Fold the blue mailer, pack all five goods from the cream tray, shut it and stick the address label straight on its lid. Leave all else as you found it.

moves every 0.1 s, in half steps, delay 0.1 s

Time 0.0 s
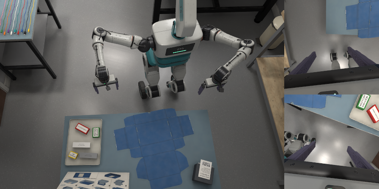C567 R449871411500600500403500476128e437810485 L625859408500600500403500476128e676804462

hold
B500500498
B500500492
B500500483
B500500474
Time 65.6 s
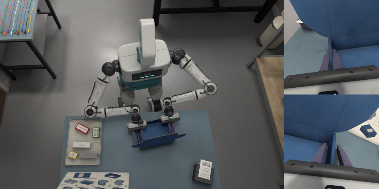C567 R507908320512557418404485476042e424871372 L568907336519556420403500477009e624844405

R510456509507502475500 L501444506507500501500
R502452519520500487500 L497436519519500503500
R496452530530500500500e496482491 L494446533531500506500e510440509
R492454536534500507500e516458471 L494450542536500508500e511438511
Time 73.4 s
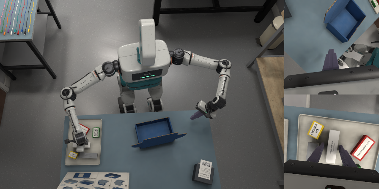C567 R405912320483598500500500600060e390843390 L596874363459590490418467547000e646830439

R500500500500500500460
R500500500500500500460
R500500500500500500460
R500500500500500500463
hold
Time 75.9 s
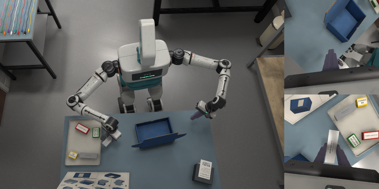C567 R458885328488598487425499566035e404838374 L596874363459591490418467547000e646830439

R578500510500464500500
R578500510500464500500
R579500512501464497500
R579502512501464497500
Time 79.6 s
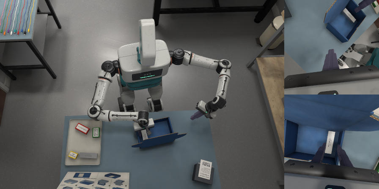C567 R514888337505598483404500472047e437837358 L596874363459590490418467547000e646830439

R426500505501466502520
R424502506501464502500
R424504506500464500500
R423504507500466500500
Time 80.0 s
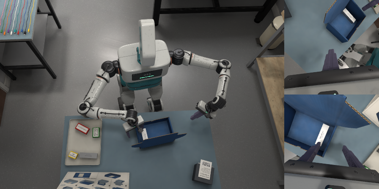C567 R498886338509598485414500449089e421837364 L596874363459590490418467547000e645830439

R423504507501466502500
R424502506501464502500
R423502507501464502500
R423502507503466501500
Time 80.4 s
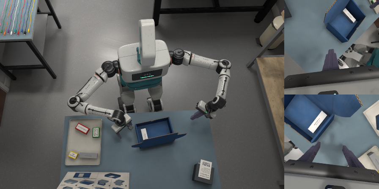C567 R483886339512598487428500430089e404838374 L596874363458590490418467547000e646830439

R424502506500466500500
R424502504500466500500e449488559
R423502507501464502500e460490554
R423502507501464502500e464494553
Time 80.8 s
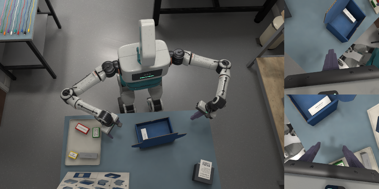C567 R464887341516598492452500412089e392837387 L596874363458590490418467547000e646830439

R423504507500466500500
R424502504500466500500
R424502506501464502500
R423504507499464503500
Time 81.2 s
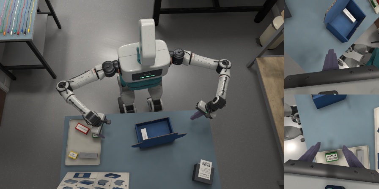C567 R446887342518598496478500403089e385836399 L596874363459590490418467547000e646830439

R423504507498464501500
R428502505500468500500
R456502504501480502500
hold
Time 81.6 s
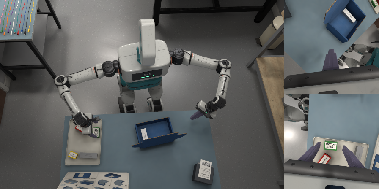C567 R431888344518598500502500400089e381835407 L596874363459590490418467547000e646830439

hold
R502498499500500500500
hold
R500504500500500500504
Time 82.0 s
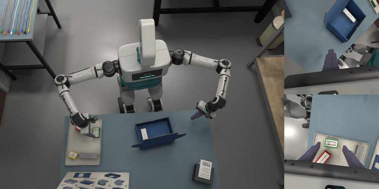C567 R428888344517598502507500400089e381835408 L596874363459590490418467547000e646830439

R501530497
R501556497500502500500
R501566497
R501564497
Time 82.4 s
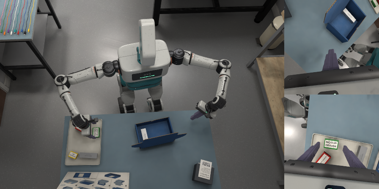C567 R428896344517598502507501400093e381836408 L596874363459590490418467547000e646830439

R500556500
R500548500
R500540500
R500532500
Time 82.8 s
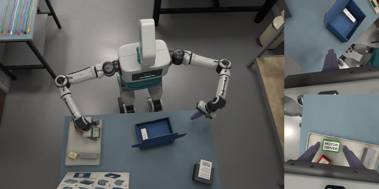C567 R428907343517598502507501400093e381837408 L596874363459590490418468547000e646830439

R500518500
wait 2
R500500500500500500460
R500500500500500500460
R500500500500500500460
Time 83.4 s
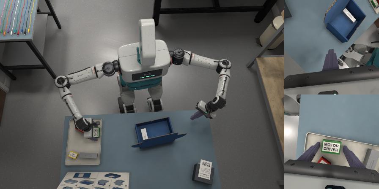C567 R428912344517598502507500400093e381837408 L596874363459590490418467547000e646830439

hold
R500500500500500500460
R500500500500500500460
R500492500500500500490
